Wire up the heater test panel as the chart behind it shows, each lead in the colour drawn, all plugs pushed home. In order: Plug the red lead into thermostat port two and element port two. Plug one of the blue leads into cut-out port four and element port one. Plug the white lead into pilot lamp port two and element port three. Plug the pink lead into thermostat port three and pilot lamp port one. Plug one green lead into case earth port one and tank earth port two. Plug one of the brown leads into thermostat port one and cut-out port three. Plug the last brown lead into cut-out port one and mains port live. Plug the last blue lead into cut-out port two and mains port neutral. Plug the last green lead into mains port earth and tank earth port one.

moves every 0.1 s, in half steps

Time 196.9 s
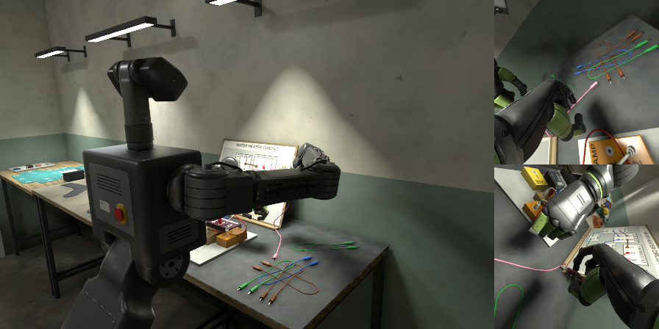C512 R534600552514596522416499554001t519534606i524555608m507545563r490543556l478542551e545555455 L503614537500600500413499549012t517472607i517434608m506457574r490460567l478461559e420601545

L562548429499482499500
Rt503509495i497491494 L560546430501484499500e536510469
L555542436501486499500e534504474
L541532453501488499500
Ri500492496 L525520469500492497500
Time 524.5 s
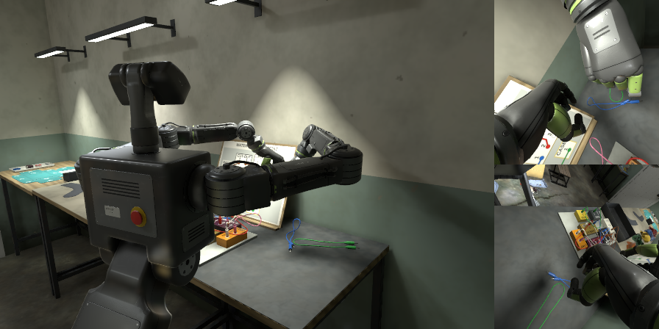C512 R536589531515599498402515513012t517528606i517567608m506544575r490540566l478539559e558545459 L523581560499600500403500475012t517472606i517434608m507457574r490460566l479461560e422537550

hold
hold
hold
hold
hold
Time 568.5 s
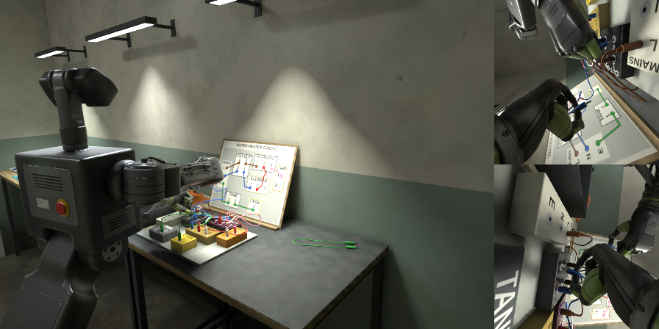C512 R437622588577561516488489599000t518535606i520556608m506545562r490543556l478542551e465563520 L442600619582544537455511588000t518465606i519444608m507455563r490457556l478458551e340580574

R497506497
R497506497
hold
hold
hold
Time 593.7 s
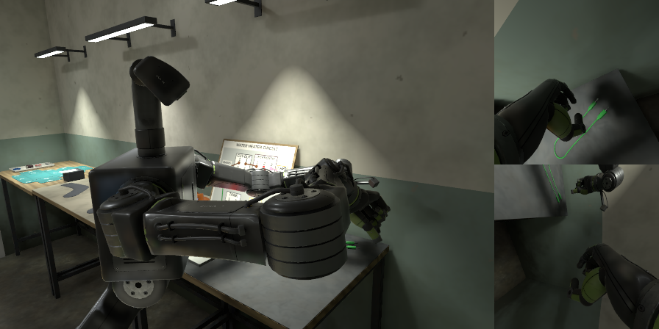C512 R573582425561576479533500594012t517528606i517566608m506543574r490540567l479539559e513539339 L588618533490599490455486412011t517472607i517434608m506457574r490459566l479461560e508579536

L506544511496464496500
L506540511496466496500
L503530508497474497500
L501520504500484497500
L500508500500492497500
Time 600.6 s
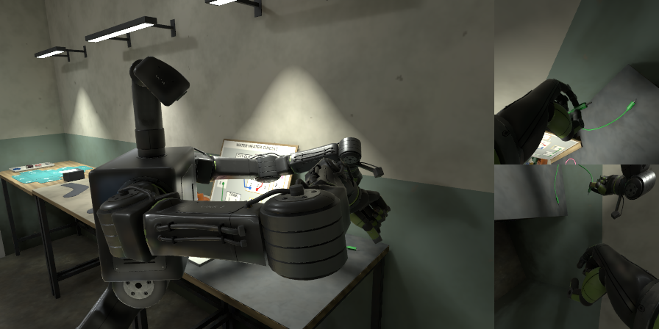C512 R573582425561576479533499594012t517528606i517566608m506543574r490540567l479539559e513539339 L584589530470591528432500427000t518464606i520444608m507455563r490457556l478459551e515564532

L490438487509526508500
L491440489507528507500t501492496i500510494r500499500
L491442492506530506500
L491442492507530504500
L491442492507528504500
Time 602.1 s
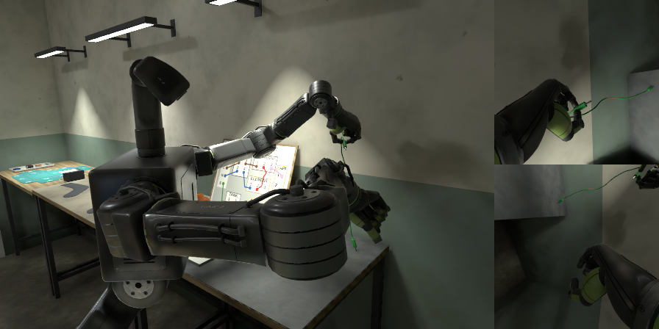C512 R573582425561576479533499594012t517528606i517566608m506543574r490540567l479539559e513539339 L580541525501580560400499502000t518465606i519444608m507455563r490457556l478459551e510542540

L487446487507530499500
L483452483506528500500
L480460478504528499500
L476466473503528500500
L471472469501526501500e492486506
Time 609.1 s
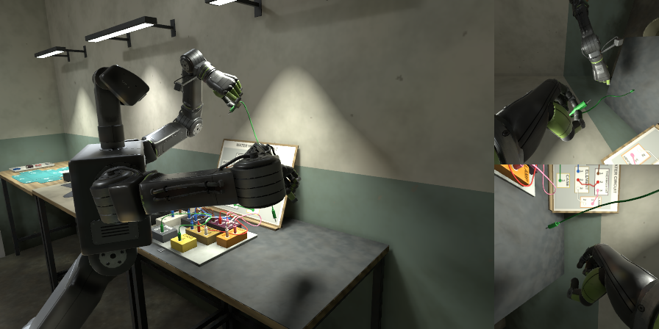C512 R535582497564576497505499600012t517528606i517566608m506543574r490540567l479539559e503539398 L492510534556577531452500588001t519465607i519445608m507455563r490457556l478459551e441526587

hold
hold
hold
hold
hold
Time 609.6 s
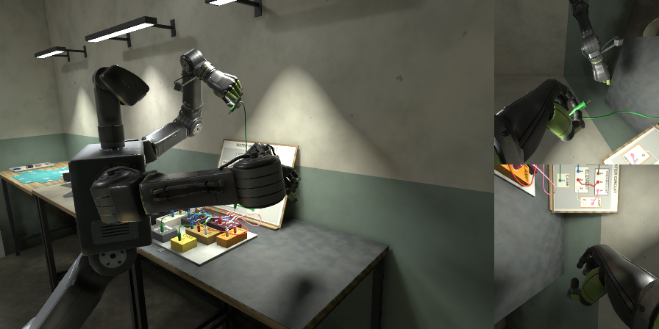C512 R535582497564576497505499600012t517528606i517566608m506543574r490540567l479539559e503539398 L492510534556577531452500588001t519465607i519445608m507455563r490457556l478459551e441526587

hold
hold
hold
hold
hold
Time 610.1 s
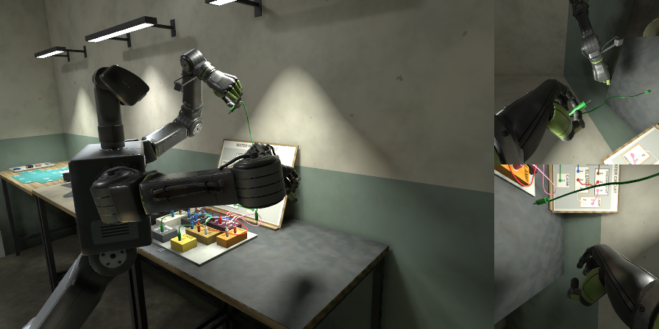C512 R535582497564576497505499600012t517528606i517566608m506543574r490540567l479539559e503539398 L492510534556577531452500588001t519465607i519445608m507455563r490457556l478459551e441526587

hold
hold
hold
hold
hold
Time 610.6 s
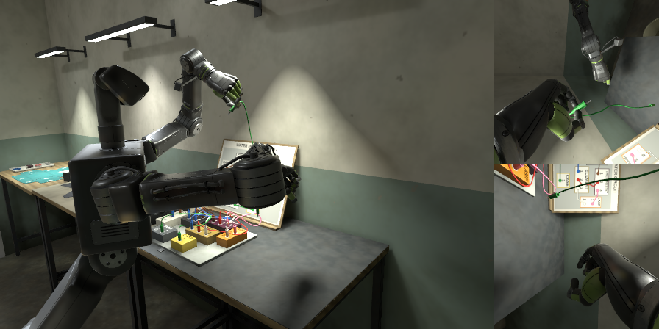C512 R535582497564576497505499600012t517528606i517566608m506543574r490540567l479539559e503539398 L492510534556577531452500588001t519465607i519445608m507455563r490457556l478459551e441526587

hold
hold
hold
hold
hold
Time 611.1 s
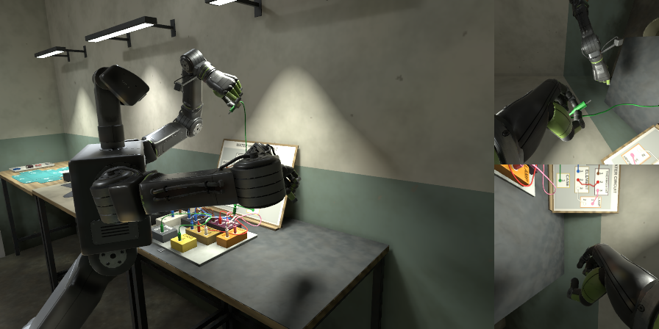C512 R535582497564576497505499600012t517528606i517566608m506543574r490540567l479539559e503539398 L492510534556577531452500588001t519465607i519445608m507455563r490457556l478459551e441526587

hold
hold
hold
hold
hold
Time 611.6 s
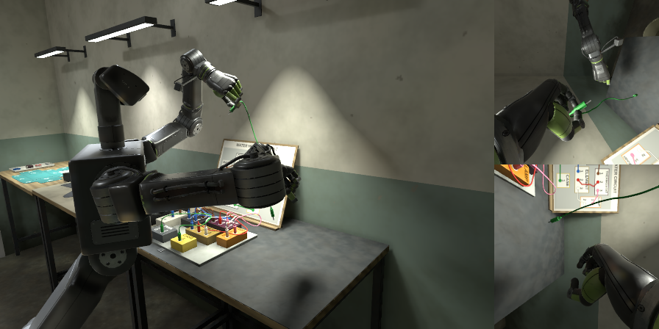C512 R535582497564576497505499600012t517528606i517566608m506543574r490540567l479539559e503539398 L492510534556577531452500588001t519465607i519445608m507455563r490457556l478459551e441526587

hold
hold
hold
hold
Lt498491496
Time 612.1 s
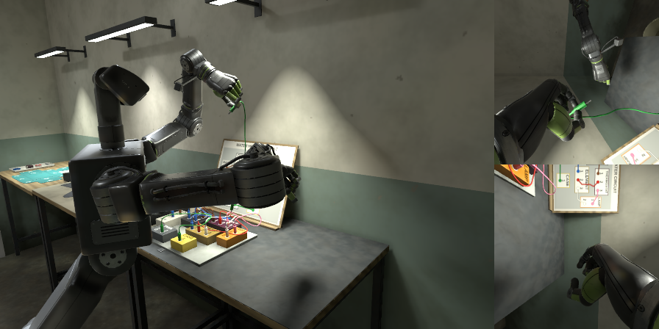C512 R535582497564576497505499600012t517528606i517566608m506543574r490540567l479539559e503539398 L492510534556577531452500588001t519465607i519445608m507455563r490457556l478459551e441526587

hold
hold
hold
hold
hold
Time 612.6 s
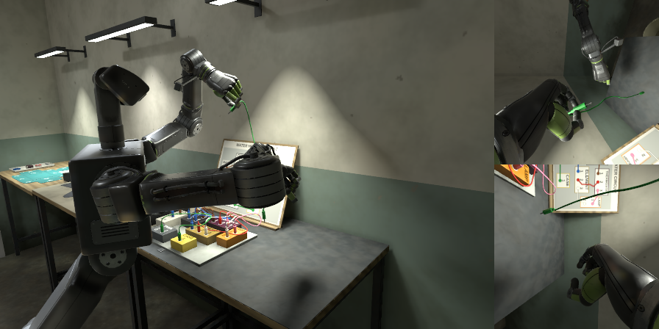C512 R535582497564576497505499600012t517528606i517566608m506543574r490540567l479539559e503539398 L492510534556577531452500588000t516465607i519444608m507455563r490457556l478459551e441526587

R496500493500494506500
R493504485500488508500
R490510473500482514500
R488514466499476521500
R488514463499472524500
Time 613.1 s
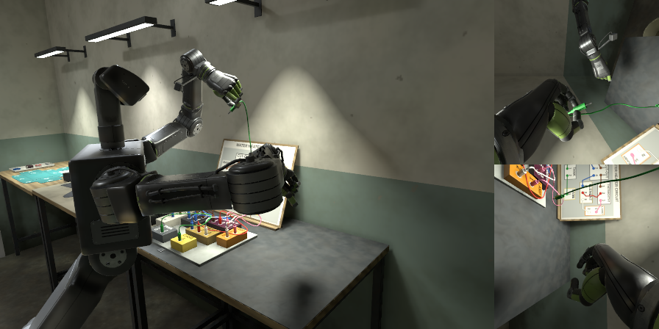C512 R534584493555583505492500600012t517528606i517566608m506543574r490540567l479539559e500540391 L492510534556577531452500588000t516465606i519444608m507455563r490457556l478459551e441526587

R487514465499472524500 L497498497
R487514465496472524500 L498498484500504500500t502492496
R487514465493470524500 L500498469500508500500
R486514466492470523500 L501500459500510500500
R486514466492472523500 L501500453500510500500
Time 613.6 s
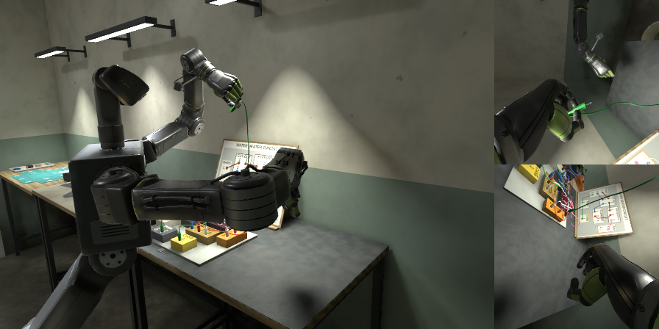C512 R530589483533594512465500594012t517528606i517566608m506543574r490540567l479539559e498545384 L493510528557577528456500590001t517465606i519444608m507455563r490457556l478459551e443526584

R486514466492472523500 L500500452500512500500
R486514466490470521500 L498498453500512500500
R486514466489470520500 L500500455500512500500
R487514468486472520500 L500500455499512499500
R487514468485474519500 L501500456499512499500
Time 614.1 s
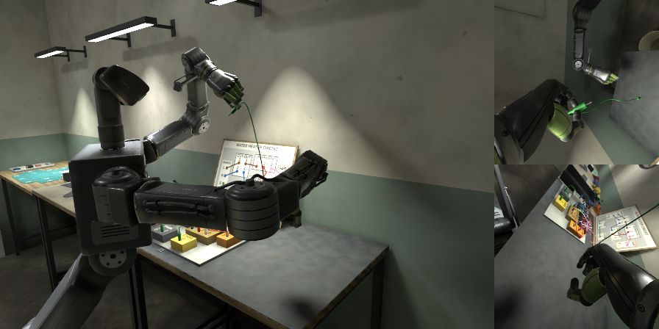C512 R526593474513599509444499583012t517528606i517566608m506543574r490540567l479539559e500549387 L494511516560577522466500594001t517465606i519444608m507455563r490457556l478459551e449524578

R487512470486476517500 L501498453500512500500
R490510479490482513500e509496520 L501498453500512500500
R493506487493488507500e507498515 L500500455501512499500
R496500493494494503500e504502510 L498500456500512497500
R496498499499498501500e501500504 L498498453499512499500
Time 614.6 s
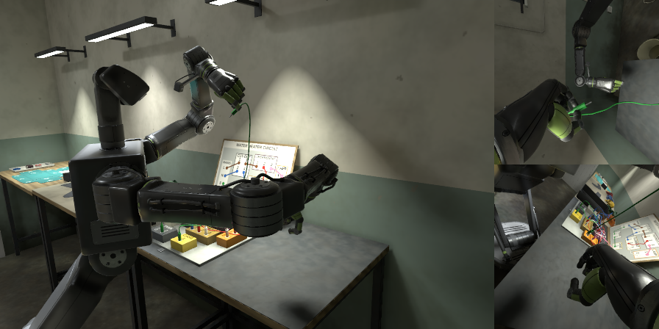C512 R524597468500600500430500571012t517528606i517566608m506543574r490540567l479539559e501549391 L495511501563576515478500597001t517465606i519444608m507455563r490457556l478459551e455523571

L500500455500510500500
L501500456500510500500
L500500460499510499500
L500500469499508499500
L498498484500506500500
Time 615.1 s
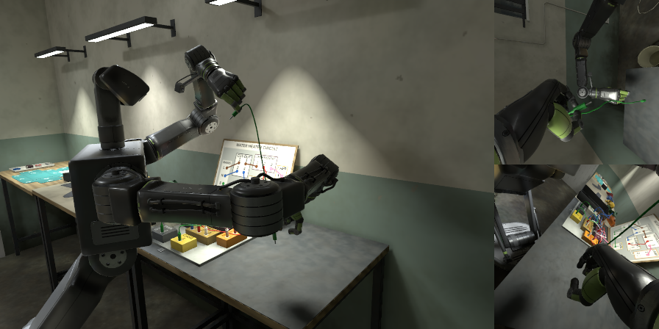C512 R524597468500600501430499571012t517528606i517566608m506543574r490540567l479539559e501549390 L496511490564576509487500599001t517465606i519444608m507455563r490457556l478459551e459522564

hold
L496496501
L496498501
hold
hold
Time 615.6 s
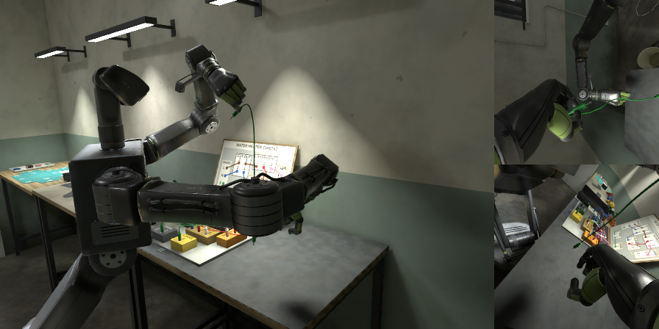C512 R524597468500600500430499571012t517528606i517566608m506543574r490540567l479539559e501549391 L496511489564577508488500599001t517465606i519444608m507455563r490457556l478459551e459522563

hold
hold
hold
R497498503 L496498504
hold
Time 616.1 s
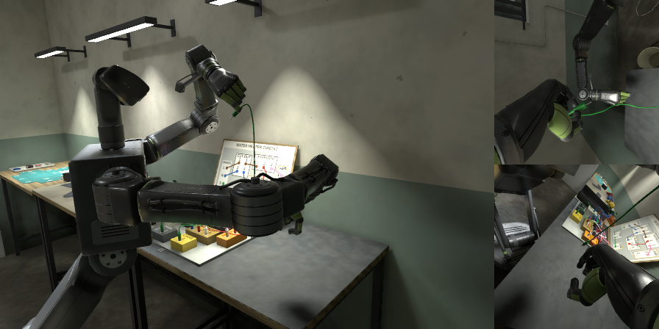C512 R524597468500600501430499571012t517528606i517566608m506543574r490540567l479539559e501549391 L496511489564577508488500599001t517465606i519444608m507455563r490457556l478459551e459522564

R497498503 L496498504
R497498503
hold
hold
hold
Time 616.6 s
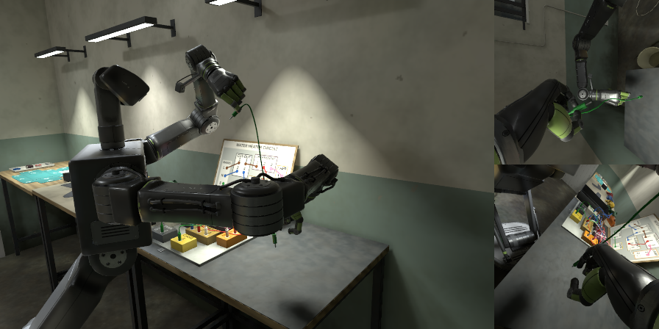C512 R524597468500600500430499571012t517528606i517566608m506543574r490540567l479539559e501549391 L496511489564577508488500599001t517465606i519444608m507455563r490457556l478459551e459522564

hold
hold
hold
hold
hold
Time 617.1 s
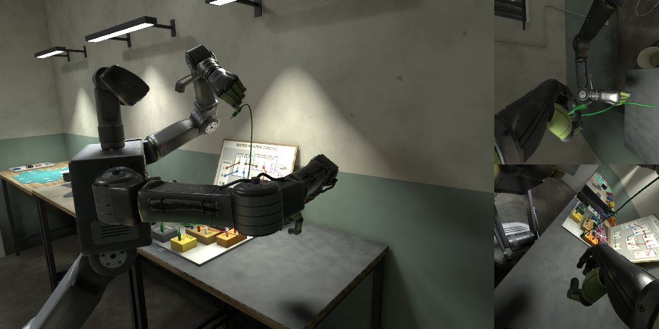C512 R524597468500600501430499571012t517528606i517566608m506543574r490540567l479539559e501549391 L496511489564577508488500599001t517465606i519444608m507455563r490457556l478459551e459522564

hold
hold
hold
hold
hold
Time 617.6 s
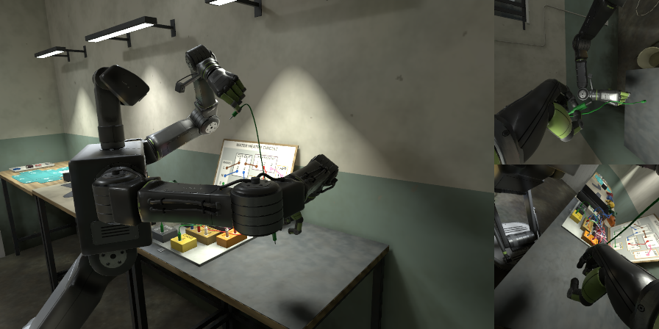C512 R524597468500600501430499571012t517528606i517566608m506543574r490540567l479539559e501549391 L496511489564577508488500599001t517465606i519444608m507455563r490457556l478459551e459522564

hold
hold
hold
hold
hold
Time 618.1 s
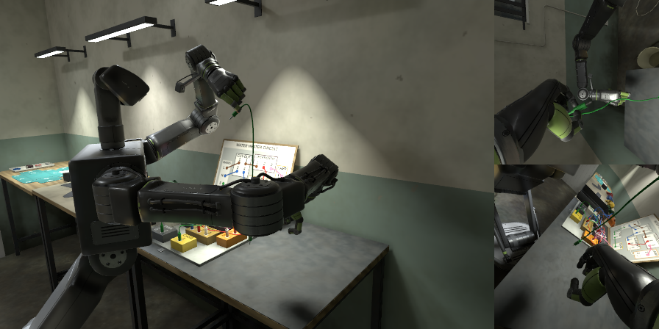C512 R524597468500600501430499571012t517528606i517566608m506543574r490540567l479539559e501549391 L496511489564577508488500599001t517465606i519444608m507455563r490457556l478459551e459522564

hold
hold
hold
hold
hold
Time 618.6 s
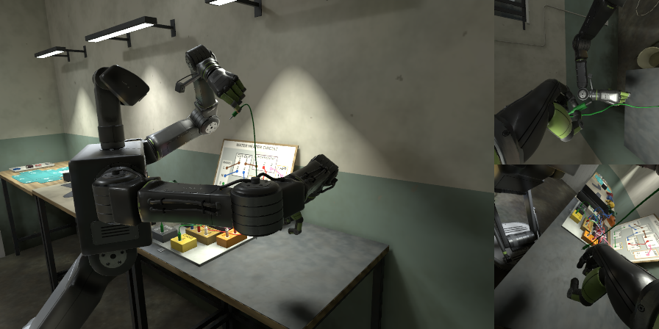C512 R524597468500600501430499571012t517528606i517566608m506543574r490540567l479539559e501549391 L496511489564577508488500599001t517465606i519444608m507455563r490457556l478459551e459522564

hold
hold
hold
hold
hold
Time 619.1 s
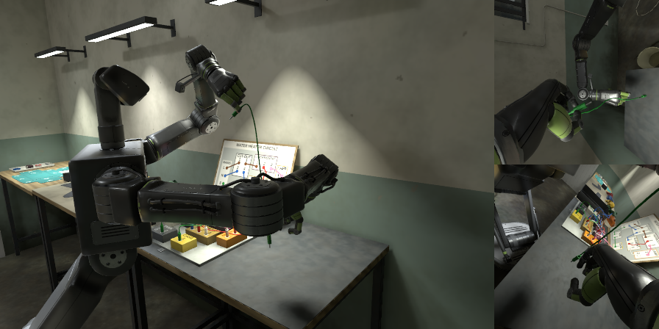C512 R524597468500600501430499571012t517528606i517566608m506543574r490540567l479539559e501549391 L496511489564577508488500599001t517465606i519444608m507455563r490457556l478459551e459522564

hold
hold
hold
hold
hold
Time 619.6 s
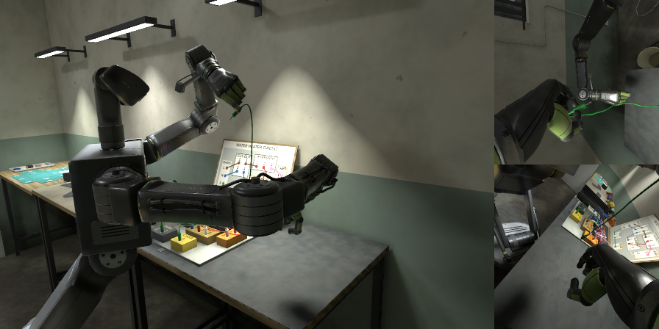C512 R524597468500600501430499571012t517528606i517566608m506543574r490540567l479539559e501549391 L496511489564577508488500599001t517465606i519444608m507455563r490457556l478459551e459522564

hold
hold
hold
hold
hold
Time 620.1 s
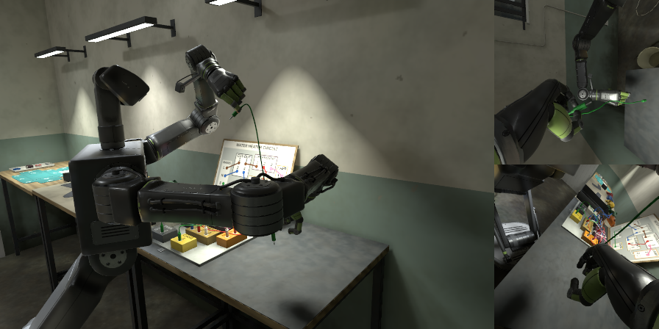C512 R524597468500600501430499571012t517528606i517566608m506543574r490540567l479539559e501549391 L496511489564577508488500599001t517465606i519444608m507455563r490457556l478459551e459522564

hold
hold
hold
hold
hold
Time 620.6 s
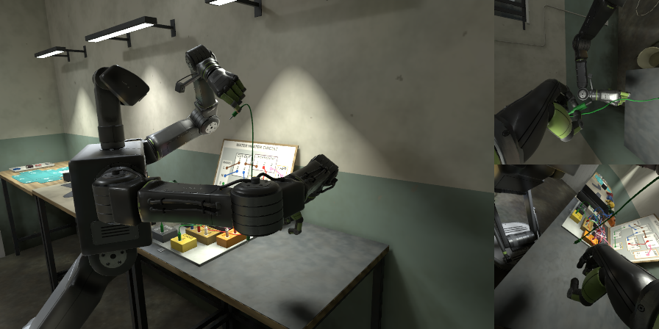C512 R524597468500600500430499571012t517528606i517566608m506543574r490540567l479539559e501549391 L496511489564577508488500599001t517465606i519444608m507455563r490457556l478459551e459522564

hold
hold
hold
L497500500
L496512501
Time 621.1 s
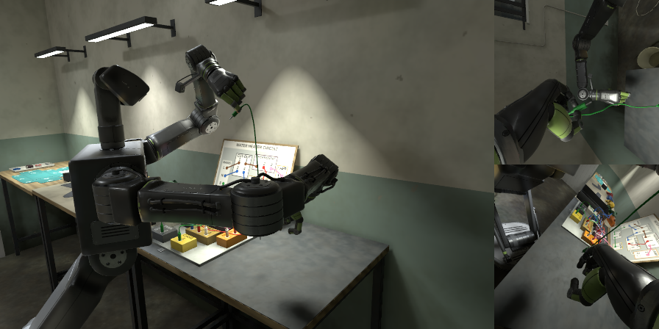C512 R524597468500600500430499571012t517528606i517566608m506543574r490540567l479539559e501549391 L496511489564577508488500599001t517465606i519444608m507455563r490457556l478459551e459522564

L496530501
L497554503
L496574501
L496578501499500501500
L496572501
